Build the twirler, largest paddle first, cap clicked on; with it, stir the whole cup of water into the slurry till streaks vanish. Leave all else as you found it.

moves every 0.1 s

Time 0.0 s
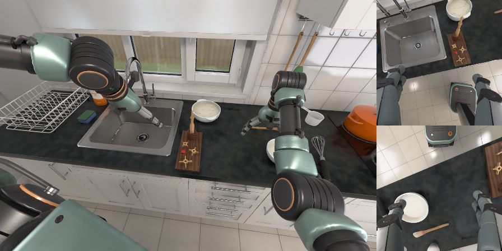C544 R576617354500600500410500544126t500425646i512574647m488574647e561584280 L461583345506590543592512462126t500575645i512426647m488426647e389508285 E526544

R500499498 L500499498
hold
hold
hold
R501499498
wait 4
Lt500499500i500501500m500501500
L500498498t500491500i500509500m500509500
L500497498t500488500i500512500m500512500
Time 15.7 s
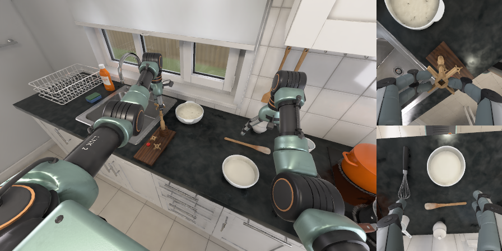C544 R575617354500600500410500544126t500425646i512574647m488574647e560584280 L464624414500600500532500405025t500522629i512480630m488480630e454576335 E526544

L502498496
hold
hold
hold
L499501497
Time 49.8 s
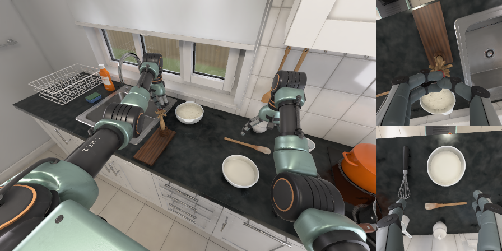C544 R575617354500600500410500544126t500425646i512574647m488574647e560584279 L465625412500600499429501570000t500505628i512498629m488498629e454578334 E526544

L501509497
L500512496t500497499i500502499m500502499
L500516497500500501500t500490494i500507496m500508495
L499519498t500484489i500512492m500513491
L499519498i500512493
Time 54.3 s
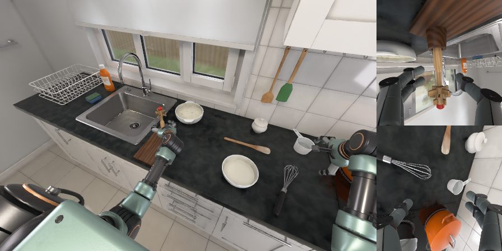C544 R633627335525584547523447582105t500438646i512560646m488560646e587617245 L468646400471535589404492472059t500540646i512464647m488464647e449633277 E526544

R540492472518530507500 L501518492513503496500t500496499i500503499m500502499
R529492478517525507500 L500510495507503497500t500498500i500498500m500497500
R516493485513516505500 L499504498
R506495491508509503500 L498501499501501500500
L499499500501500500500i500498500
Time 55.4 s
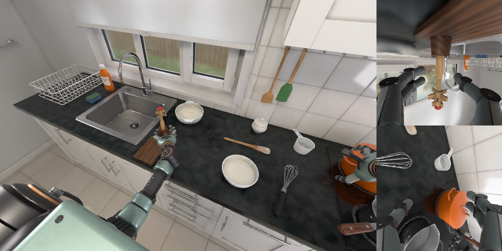C543 R647624325537574556555434551105t500438646i512561646m488561646e596619229 L468652398476524594403500475055t500537645i512464646m488465646e448634272 E526544

L498499501
hold
L499499500
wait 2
L497501505
L495502512t500496500i500504500m500504500
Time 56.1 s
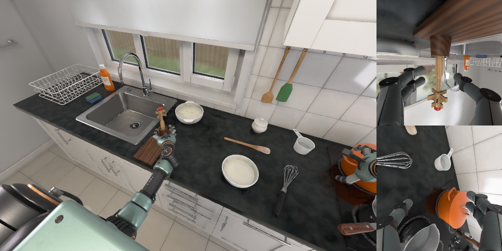C543 R647624325537574556555434551105t500438646i512561646m488561646e597619228 L468652400476524594403500475055t500537645i512464646m488465646e447633273 E526544

L493504521500501499500t500488500i500512500m500512500
L492506526t500488500i500512500
L492506524t500488500i500512500m500512500
L495504518t500488500i500512500m500512500
R499498498 L497501509t500488500i500512500m500512500
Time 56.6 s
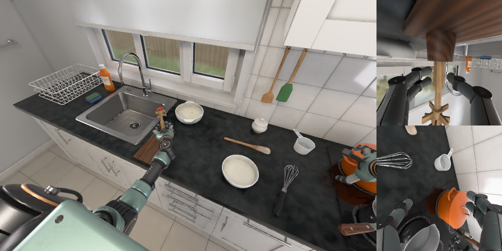C544 R647624324537574556555434551105t500438646i512561646m488561646e597619228 L465655411477524594403500476024t500521645i512479647m488480647e447631283 E526544

L499499503t500493498i500506499m500505499
Lt500483492i500512495m500513495
Lt500472485i500521490m500521490
Lt500471484i500522489m500523489
Lt500470484i500524489m500525489
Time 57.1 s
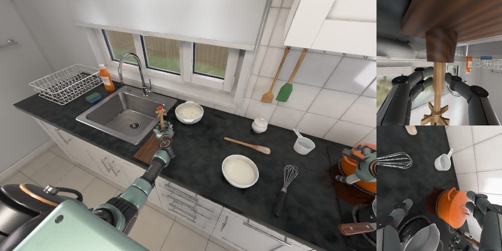C544 R647623324537574556555434551105t500438646i512561646m488561646e597619228 L465655412477524594403500476017t500517645i512483646m488483646e447630284 E526544

Lm500524489
L499499499t500471484
L499498499
L499495499
L500489499
L500479499
L499470499
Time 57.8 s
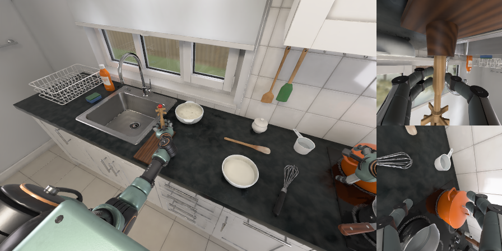C544 R647623324537574556555434551105t500438646i512561646m488561646e597619228 L465651412477525594403500476017t500517645i512483646m488483646e446630284 E526544

L499467499
L499467499
L499475500
L499482500
L500492499
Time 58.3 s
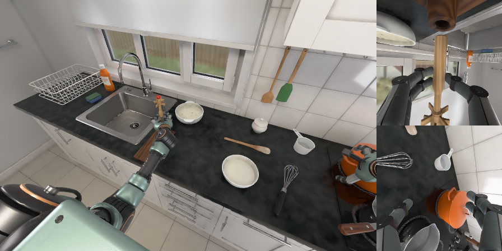C544 R647623324537574556555434551105t500438646i512561646m488561646e597619228 L464638412477525594403500476017t500517645i512483646m488483646e444630285 E526544

hold
hold
hold
L499499499 E493500
E472500
E440500
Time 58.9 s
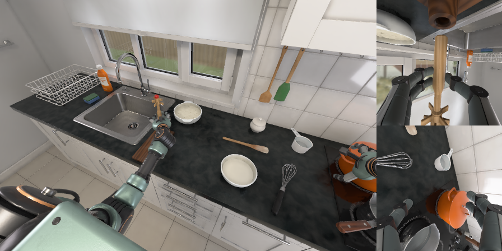C544 R644623329536574557554434552105t500438646i512561646m488561646e597619231 L459637411474524593404500473017t500517645i512483646m488483646e443630283 E524544

E405500
E376500
E359500
E354500
E362500
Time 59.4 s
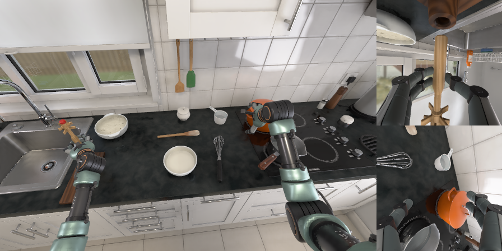C544 R562623392497574567515434573105t500438646i512561646m488561646e578619285 L363637356426524563435500424017t500517645i512483646m488483646e422630241 E490544

E383500
E415500
hold
hold
hold
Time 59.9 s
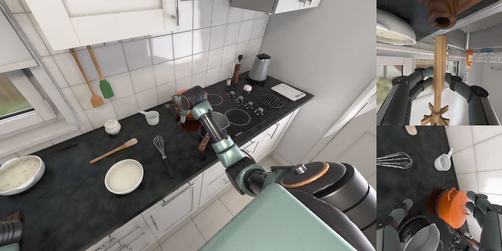C543 R487623403469574560482434573105t500438646i512561646m488561646e547619313 L322637287406524526474500404017t500517645i512483646m488483646e423630207 E465544

hold
hold
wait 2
B500500502
B500499511
B501499525
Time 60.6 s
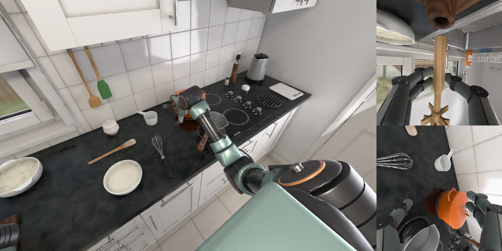C544 R486623403469574560482434573105t500438646i512561646m488561646e546619313 L321637285406524525475500403017t500517645i512483646m488483646e423630207 E464544

B501498541
B501498554
B501498565
B502498572
B502497575
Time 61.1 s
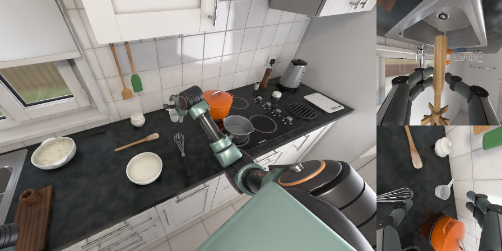C544 R486624403469574560482434573105t500438646i512561646m488561646e543619314 L321637285406524525475500403017t500517645i512483646m488483646e424630204 E464544

B502497575
B501497573
B501498568
Lt500471485m500525488 B501498559
B502499546
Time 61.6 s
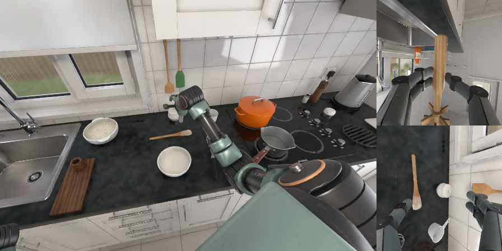C543 R486623403469574560482434573105t500438646i512561646m488561646e546619313 L321637285406525525474500403017t500517645i512483646m488483646e423630207 E464544

B501499532
B500499517
hold
hold
hold
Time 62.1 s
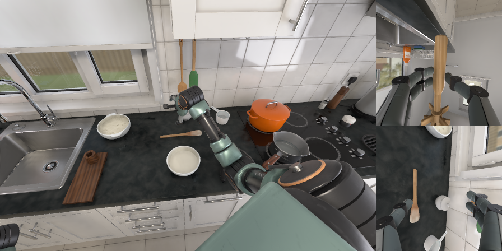C544 R486623403469574560482434573105t500438646i512561646m488561646e546619313 L321637285406524525474500403017t500517645i512483646m488483646e423630206 E464544

hold
hold
hold
hold
R501499499
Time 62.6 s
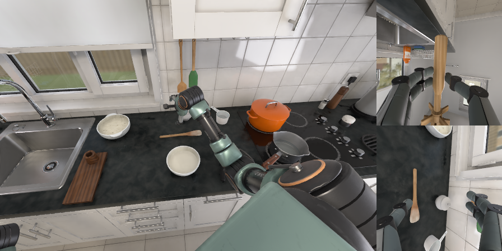C544 R486623403469574560482434573105t500438646i512561646m488561646e546619313 L321637285406524525475500403017t500517645i512483646m488483646e424630207 E464544

hold
hold
R505501501500503501500
R511503503499506503500
R521508506498512506500
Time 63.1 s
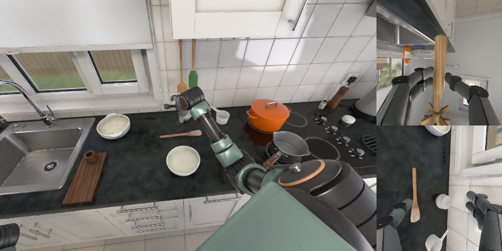C543 R487624404470574560486434574105t500438646i512561646m488561646e548619313 L321637285406525525475500403017t500517645i512483646m488483646e424630207 E464544

R531512510498517509500
R541518515497523512500
R548521518497527514500
R552523519497530516500
R552523519497531517500
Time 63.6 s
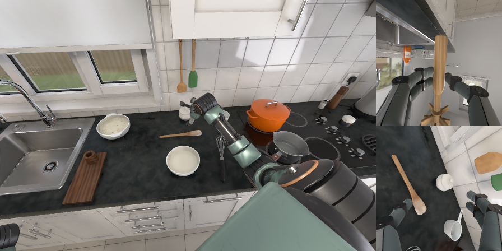C544 R508634412480571567530439573105t500438646i512561646m488561646e565617312 L321637285406524525474500403017t500517645i512483646m488483646e423630207 E464544

R554524520497532519500
R554524520497532520500
R554523519497532521500
R553522519498533522500
R553523519499534523500
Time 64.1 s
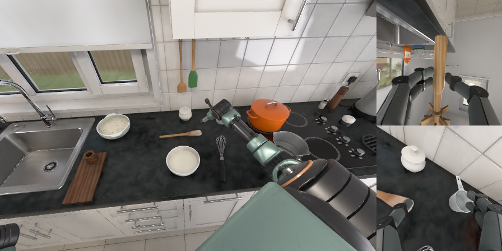C543 R536647423495571571583464542105t500438646i512561646m488561646e579611312 L321637285406524525474500403017t500517645i512483646m488483646e423630207 E464544

R549522518499533523500
R543519516500530521500
R535514513501525518500
R525509508501518513500
R515505504500511508500
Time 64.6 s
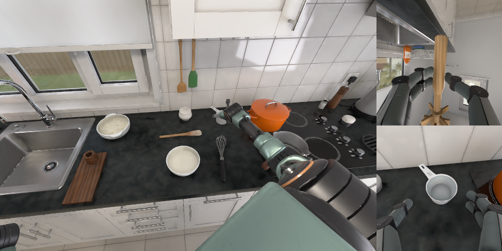C544 R557656431504571571600497497105t500438646i512561646m488561646e581608314 L321637285406524525475500403017t500517645i512483646m488483646e423630207 E464544

R506501501500505504500
hold
hold
R500499498
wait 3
R499498498
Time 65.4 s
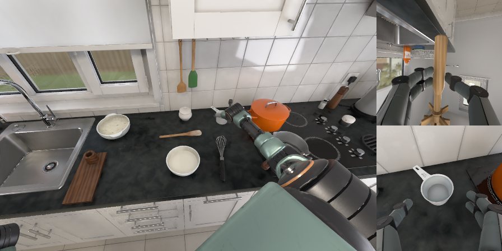C544 R559657431505571570600500493105t500438646i512561646m488561646e581608315 L321637285406524525475500403017t500517645i512483646m488483646e423630207 E464544

hold
hold
hold
R500503502
R501508506500501500500
R501514513501502500500
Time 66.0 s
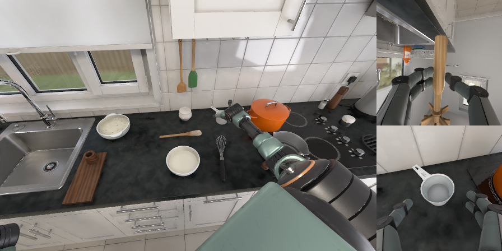C543 R558659433505571570600500492105t500438646i512561646m488561646e578609315 L321637285406524525475500403017t500517645i512483646m488483646e423630207 E464544

R501518518501502499500
R500520518
R501517517500501500500t500505500i500495500m500495500
R502513513t500512500i500488500m500488500
R501508509i500488500m500488500
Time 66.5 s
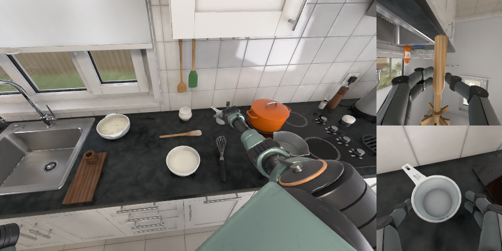C544 R559668442507571570599500490095t500443646i512556646m488556646e565607323 L321637285406524525475500403017t500517645i512483646m488483646e423630206 E464544

R500504503t500508500i500488500m500488500
R501500500t500504500i500488500m500488500
Rt500492500i500488500m500488500
Rt500499500i500497500m500497500
Rt500515500i500489499m500490499
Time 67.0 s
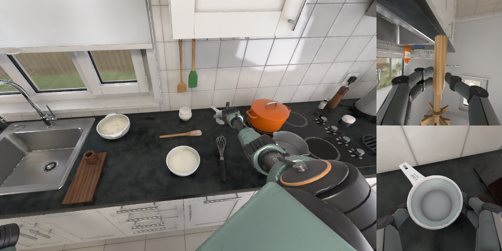C544 R560670443507571570599500490078t500445646i512541647m488540646e562606325 L321637285406524525475500403017t500517645i512483646m488483646e423630207 E464544

Rt500532497i500481497m500482497
Rt500533496i500477496m500479496
Rt500537492i500471494m500473494
hold
Ri500470494m500472494
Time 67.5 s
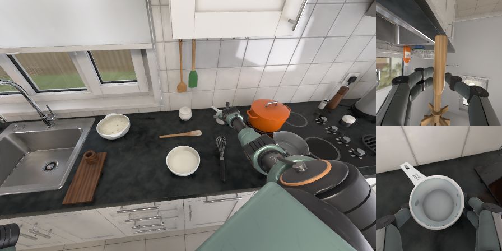C544 R560670443507571570599500490070t500453645i512541646m488539646e562606325 L321637285406524525475500403017t500517645i512483646m488483646e423630206 E464544

Rt500535493
R500497499
hold
hold
R500497498
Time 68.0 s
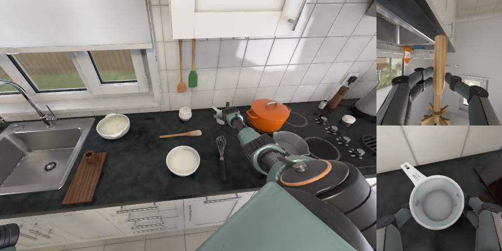C544 R560670443507571570599500490070t500453645i512541646m488539646e562606325 L321637285406524525475500403017t500517645i512483646m488483646e423630206 E464544

hold
hold
hold
hold
hold
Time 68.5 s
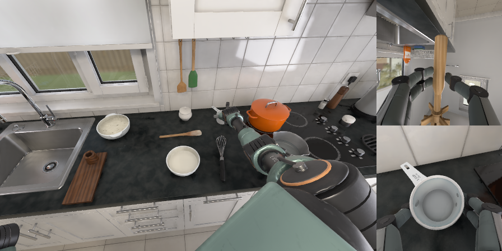C544 R560670443507571570599500490070t500453645i512541646m488539646e562606325 L321637285406524525475500403017t500517645i512483646m488483646e423630206 E464544

hold
hold
hold
hold
R500494498
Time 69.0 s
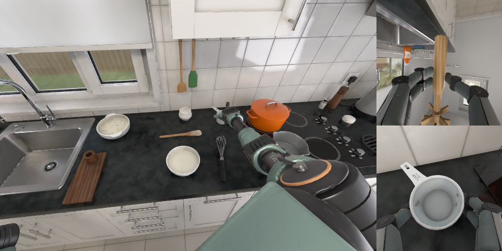C544 R560670443507571570599500490070t500453645i512541646m488539646e562606325 L321637285406524525475500403017t500517645i512483646m488483646e423630206 E464544

R500490498
R499484497
R498478495500499500500 Lt500472485i500523490m500526487
R497474493
R495475491500498500500
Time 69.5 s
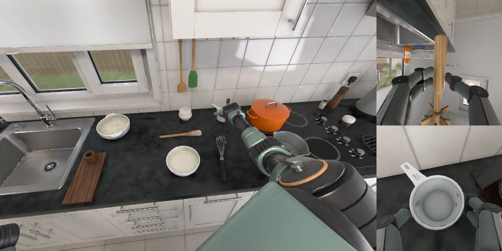C544 R559662442507571570600500491070t500453645i512541646m488539646e567607323 L321637285406524525475500403017t500517645i512483646m488483646e423630206 E464544

R493479488501497500500
R491485485501497500500
R489489481500497500500
R486491479500496500500
R484491475500495500500
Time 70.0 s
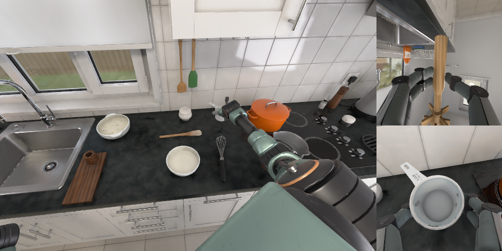C544 R554656435503571571600500496070t500453645i512541646m488539646e575609317 L321637285406524525475500403017t500517645i512483646m488483646e423630206 E464544

R483490472500494500500
R481490469500493500500
R479490467500493500500
R477490465500493501500
R476490464500492500500
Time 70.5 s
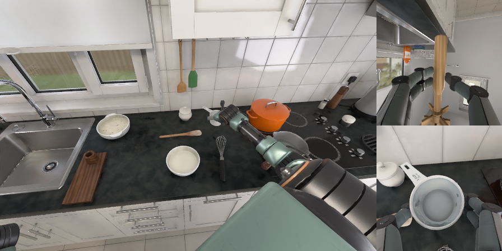C544 R543652420495571571600500507070t500453645i512541646m488539646e586609309 L321637285406524525475500403017t500517645i512483646m488483646e423630206 E464544

R475491463500492500500
R475492463500492500500
R475493462500492500500
R476493463500492500500
R476494463500492501500
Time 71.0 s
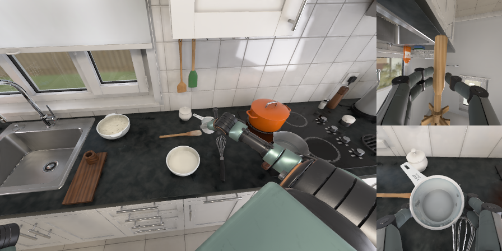C544 R530648401485570569598499522070t500453645i512541646m488539646e593609302 L321637285406524525475500403017t500517645i512483646m488483646e423630207 E464544

R476495463500492500500
R476496463500492500500
R476496463500492500500
R476497463499492500500
R475497463499492500500
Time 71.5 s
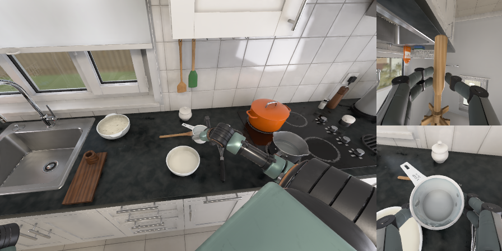C544 R517647383476571566594499535070t500453645i512541646m488539646e593613294 L321637285406524525475500403017t500517645i512483646m488483646e423630207 E464544

R476498464500492500500
R476499462500492501500
R477501463500492501500
R477501465500493500500
R480501469500493500500
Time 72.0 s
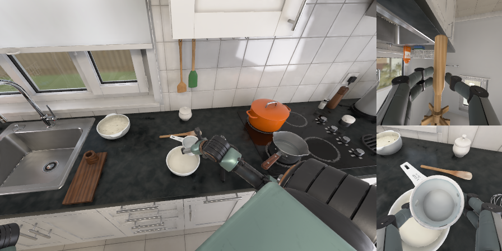C543 R505648365467571562588500547070t500453645i512541646m488539646e584624279 L321637285406524525475500403017t500517645i512483646m488483646e423630207 E464544

R481501471500494500500
R484501475500494500500
R486501477500495500500
R487501480500496501500
R490501483500497500500
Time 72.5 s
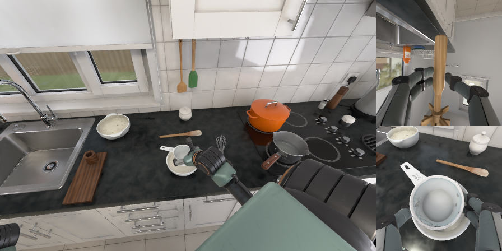C543 R496649353461571559583500555070t500453645i512541646m488539646e571631263 L321637285406524525475500403017t500517645i512483646m488483646e423630207 E464544

R492501486500497500500
R494500489
R496500493500498501500
R498499495
hold
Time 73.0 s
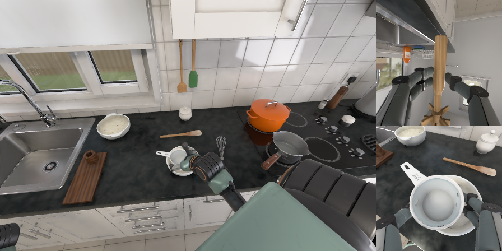C543 R493650349459571558581500558070t500453645i512541646m488539646e566632257 L321637285406525525475500403017t500517645i512483646m488483646e423630207 E464544

hold
hold
hold
hold
R501500500
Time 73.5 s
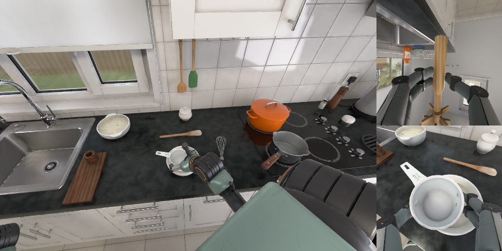C543 R492650348459571558581500558070t500453645i512541646m488539646e566632256 L321637285406524525475500403017t500517645i512483646m488483646e423630207 E464544

hold
hold
hold
hold
hold
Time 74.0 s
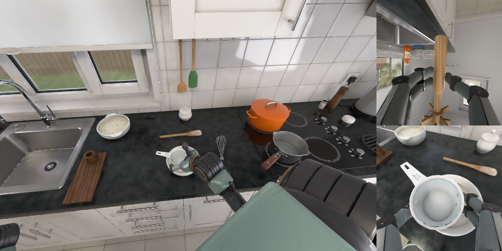C543 R492650349459571557581500558070t500453645i512541646m488539646e566632257 L321637285406524525475500403017t500517645i512483646m488483646e423630207 E464544

hold
hold
hold
hold
hold
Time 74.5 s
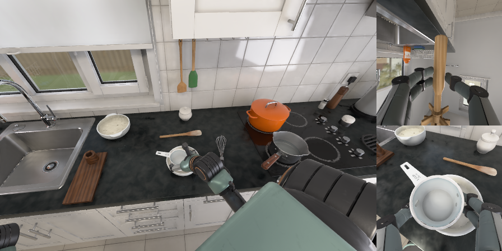C543 R492650349459571557581500558070t500453645i512541646m488539646e566632257 L321637285406524525475500403017t500517645i512483646m488483646e423630207 E464544

hold
hold
R502499498
R503498498
R503498498498500500500
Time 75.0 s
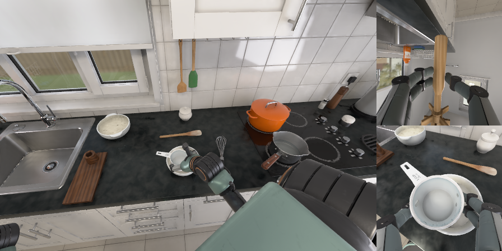C543 R493650348459571557581500558070t500453645i512541646m488539646e567632257 L321637285406524525475500403017t500517645i512483646m488483646e423630207 E464544

R503497498496500501500
R501497498494500502500
R501496498492500503500
R501496498491500503500
R501495499490500504500
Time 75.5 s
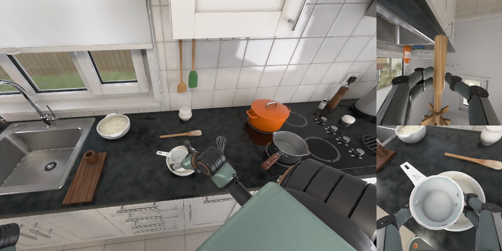C543 R493649348456575549581509558070t500453645i512541646m488539646e572630265 L321637285406524525475500403017t500517645i512483646m488483646e423630207 E464544

R500495499489500504500
R501495499489500504500
R501496498489500504500
R501496498489500504500
R501496499489500504500
